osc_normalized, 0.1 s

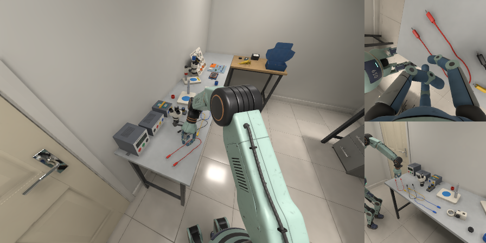R 481 76 873, -32 30 -90, 65 -62 -44, 22, tips 0 28 102, 12 7 147, -12 7 147. Base. Camera 54 192 1498, 70 -16 -70, -22 -98 0

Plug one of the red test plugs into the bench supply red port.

[0.041, 0.098, -0.089, 0.021, 0.019, -0.142, 0.70, 0.000, 0.000, 0.000, 0.000, 0.000, 0.000, 0.000, 0.000, 0.000, 0.000, 0.000, 0.000]
